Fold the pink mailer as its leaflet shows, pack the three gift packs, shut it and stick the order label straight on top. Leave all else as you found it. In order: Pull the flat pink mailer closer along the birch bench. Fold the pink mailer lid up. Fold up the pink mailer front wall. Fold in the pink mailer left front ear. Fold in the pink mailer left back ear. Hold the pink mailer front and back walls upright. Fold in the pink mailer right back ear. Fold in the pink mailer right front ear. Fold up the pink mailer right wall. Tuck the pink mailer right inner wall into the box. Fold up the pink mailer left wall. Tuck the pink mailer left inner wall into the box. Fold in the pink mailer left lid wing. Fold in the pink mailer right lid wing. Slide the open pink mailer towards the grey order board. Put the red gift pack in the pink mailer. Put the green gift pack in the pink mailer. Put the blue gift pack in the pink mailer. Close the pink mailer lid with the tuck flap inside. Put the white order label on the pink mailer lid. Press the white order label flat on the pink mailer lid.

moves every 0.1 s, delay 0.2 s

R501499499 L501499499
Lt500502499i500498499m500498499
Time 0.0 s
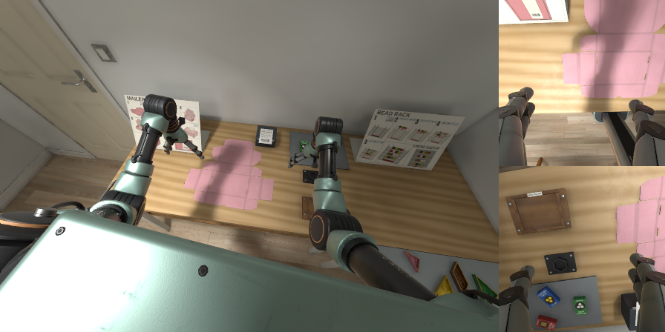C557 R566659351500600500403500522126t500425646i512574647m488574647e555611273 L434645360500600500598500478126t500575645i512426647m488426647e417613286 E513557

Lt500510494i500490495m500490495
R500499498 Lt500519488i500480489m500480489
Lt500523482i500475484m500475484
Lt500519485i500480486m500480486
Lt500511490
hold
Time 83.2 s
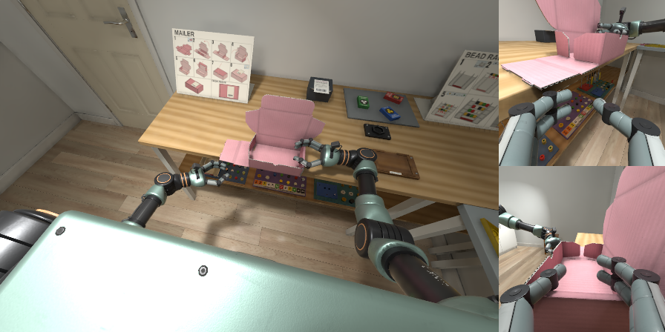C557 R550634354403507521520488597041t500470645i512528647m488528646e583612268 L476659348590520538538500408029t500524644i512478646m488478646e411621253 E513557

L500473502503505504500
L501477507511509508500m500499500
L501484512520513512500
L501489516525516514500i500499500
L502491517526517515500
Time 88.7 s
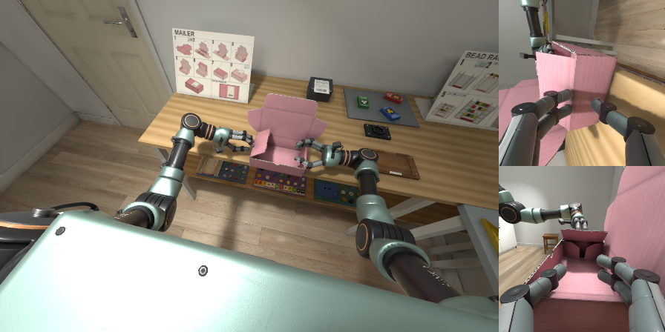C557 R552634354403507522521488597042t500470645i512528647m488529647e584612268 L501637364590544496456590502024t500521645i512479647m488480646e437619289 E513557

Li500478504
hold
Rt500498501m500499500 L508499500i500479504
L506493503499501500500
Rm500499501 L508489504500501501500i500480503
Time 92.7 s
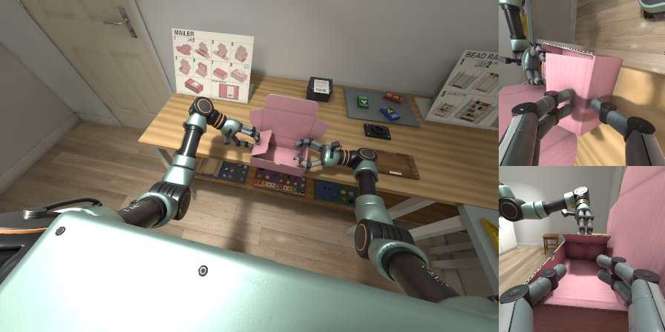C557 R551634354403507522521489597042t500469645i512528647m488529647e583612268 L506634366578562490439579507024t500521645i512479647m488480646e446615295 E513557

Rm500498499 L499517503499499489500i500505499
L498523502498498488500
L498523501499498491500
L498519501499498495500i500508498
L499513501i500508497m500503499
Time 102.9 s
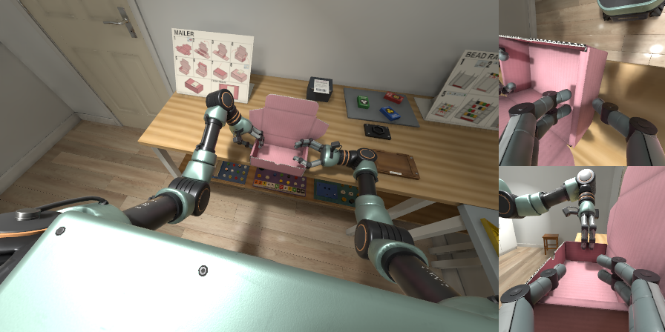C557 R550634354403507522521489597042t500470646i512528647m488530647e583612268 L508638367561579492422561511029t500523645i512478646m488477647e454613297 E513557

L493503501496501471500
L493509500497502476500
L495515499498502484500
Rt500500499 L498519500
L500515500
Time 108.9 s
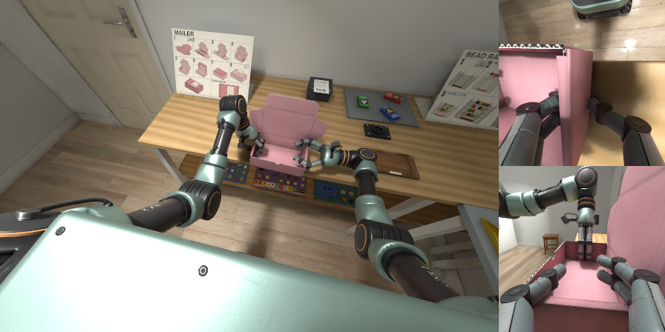C557 R550634354403507522521489597042t500470646i512528647m488529646e583612268 L509648366534594495410534527010t500514643i512487644m488487644e468611295 E513557

hold
L498500501499500496500
L497500501497500491500
L497500501497500489500
L498500501497501489500i500515494m500515494
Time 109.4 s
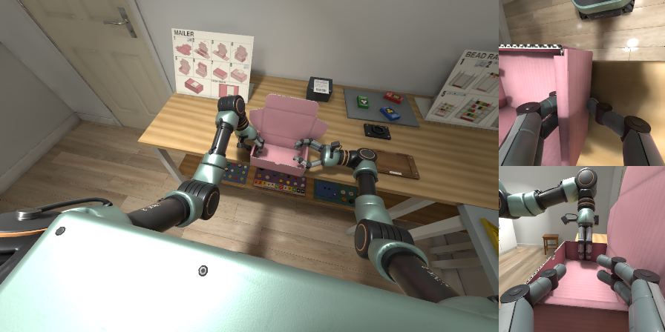C557 R550634354403507522521489597042t500470646i512528647m488529646e583612268 L508648366540592494412540527007t500513643i512488644m488488644e465612296 E513557

L498500501497501490500
L499499501497500491500
Rm500500501 Lt500483492i500516493m500516493
hold
hold
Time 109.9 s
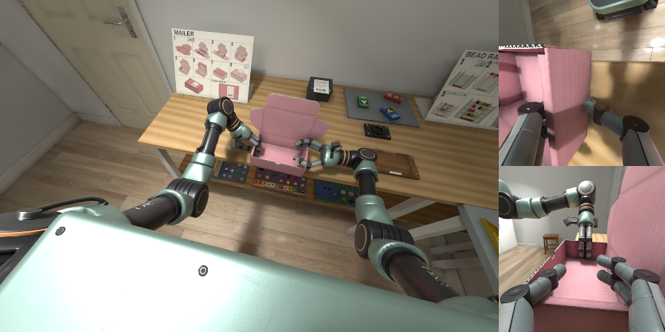C557 R551634354403507522521489597042t500470646i512528647m488529647e583612268 L508648366553584490420554525005t500511642i512488645m488488645e459613297 E513557

Rm500499500
L500500500500501500500
Rm500498499 L500500500501500504500
L501501500503499509500
L502502500504499512500
L502502500503500513500t500483492i500518492m500518492
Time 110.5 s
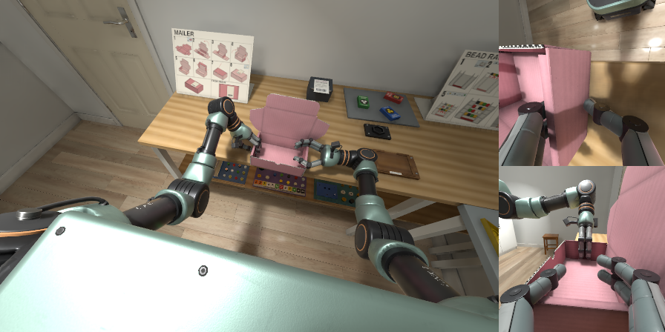C557 R551634354403507522521489597042t500470646i512528647m488529647e583612268 L508648366547588492416548526005t500510642i512488645m488488645e462613296 E513557

L502502500503500513500
L501502500503499512500
L500502500502499508500
hold
L499503501t500481490i500515493m500515493
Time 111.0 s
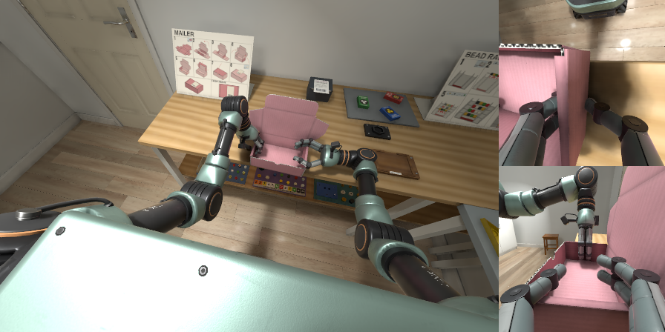C557 R550634354403507522521489597041t500470646i512528647m488529646e583612268 L508648367528596497408528527004t500511643i512490644m488490645e470611294 E513557

hold
hold
L500500501
hold
hold
hold
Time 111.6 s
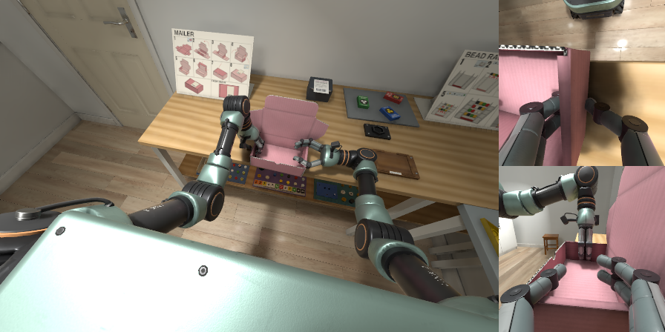C557 R550634354403507522521489597041t500470646i512528647m488529646e583612268 L508648367528596497408527527004t500511643i512490644m488490645e471611294 E513557

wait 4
Lt500486494i500511496m500511496
Lt500496499i500503499m500503499
Lt500501500i500499500m500499500
Lt500502500i500498500m500498500
Lt500503500i500497500m500497500
Lt500504500i500495500m500495500
Lt500509501i500491501m500491501
Li500492501m500492501
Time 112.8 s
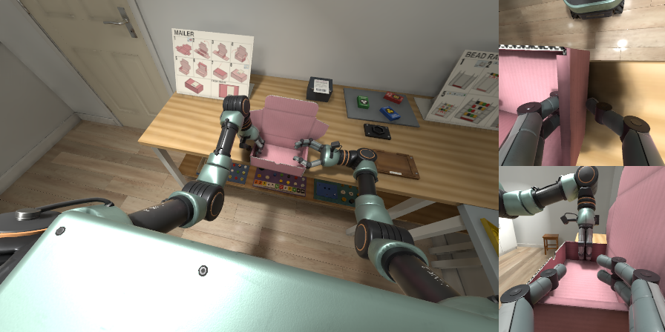C557 R550634354403507522521489597041t500470646i512528647m488529646e583612268 L508648367528596497408528527012t500515644i512486645m488486645e471611294 E513557

Lt500507501i500494501m500494501
Lt500506502
L500499500499500499500t500506502i500498501m500498501
Rm500500501 L500492500496500495500t500507502
L500483501493500490500
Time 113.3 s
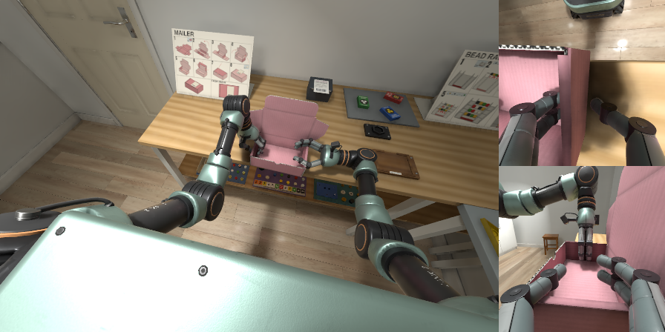C557 R550634354403507522521489597041t500470646i512528647m488529646e583612268 L508648367528596497408528527026t500522645i512478646m488478646e470611295 E513557

L500470501492501483500t500501500
L498462501491501477500t500498500
Rm500498500 L493461502490500471500
L488466504489498468500
Rm500498499 L484477504488493469500
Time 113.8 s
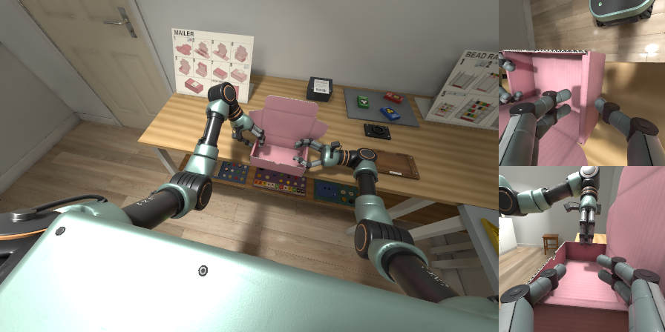C557 R550634354403507522521489597042t500470646i512528647m488530647e583612268 L508632366558580484423560522030t500525646i512477647m488477647e457609302 E513557

Rm500498499 L483487503486488471500
Rm500498499 L485491502483484474500
L489488504480482478500
L496477508477484483500
L502465512473487487500
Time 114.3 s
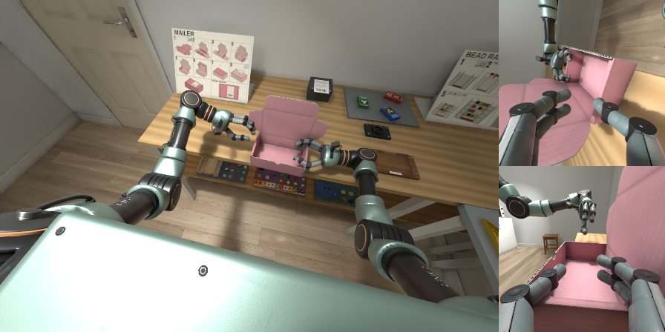C557 R551634354403507522521489597042t500470646i512528647m488529646e583612268 L501622368591538486460591488030t500524646i512477647m488477647e438612299 E513557

L508459517470490491500
L511461523468491495500
L514475533467492498500
Rt500499499 L515492536470494501500
L511499524481496501500
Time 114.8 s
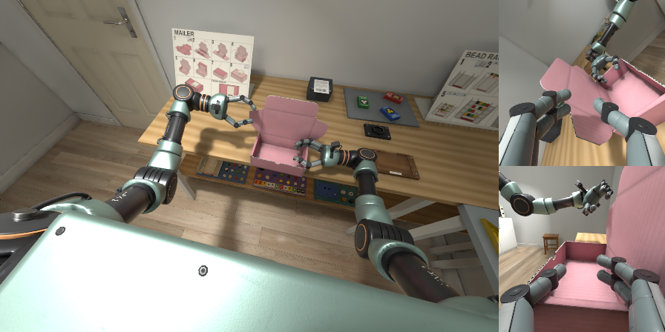C557 R551634354403507522521489597041t500470646i512528647m488529646e583612268 L504604379598518490480573435030t500524646i512477647m488477647e439605307 E513557

hold
Rt500499500
L500500500
Rt500499501 L504500500500500500500
L516502497499500500500
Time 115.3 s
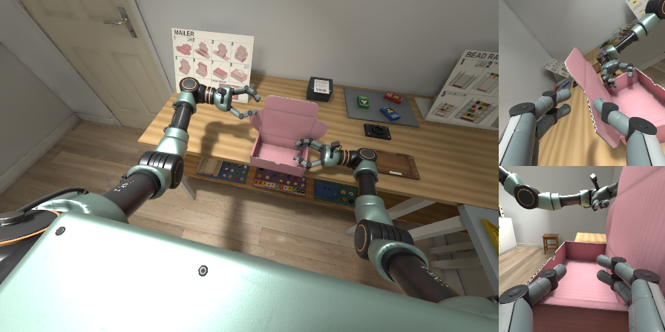C557 R551634354403507522521489597041t500470645i512528647m488528646e583612268 L507603385598517490482561423030t500524646i512477647m488477647e443600312 E513557

Rt500499501m500500501 L529503494500500501500
L534503494504500500500
L531501495510501499500
Rm500499500 L519500496517503499500
L508497498523504498500
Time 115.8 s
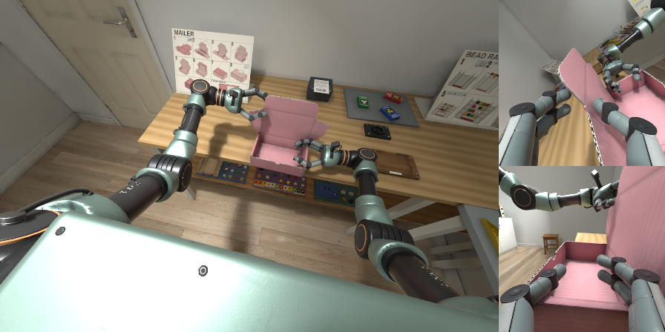C557 R550634354403507522521489597042t500470646i512528647m488530647e583612268 L519604382598517491482566427030t500524646i512477647m488477647e450602310 E513557

L502497497527505498500
Rm500499499 L501497496528505497500
L501498495528505497500
L501499495527505497500t500499499
Rm500499500 L500500495527505498500t500498499
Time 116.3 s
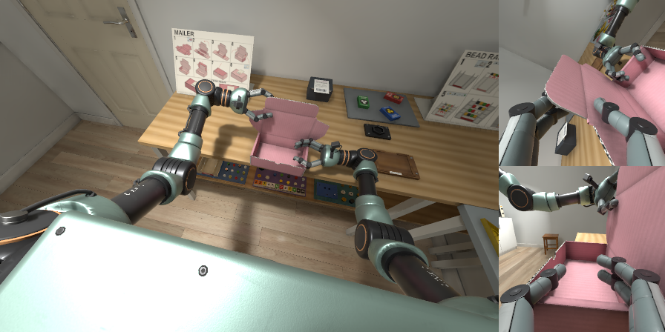C557 R551634354403507522521489597042t500470646i512528647m488529646e583612268 L521603380598517491480592467032t500526646i512476647m488477647e451604308 E513557

Rm500498500 L500500496528505498500t500497498i500501499
L500502496529505497500t500496498
L500503497529505497500
L499506497529504497500t500495499
Rt500498500 L499510496528504497500t500496499i500504499m500503499
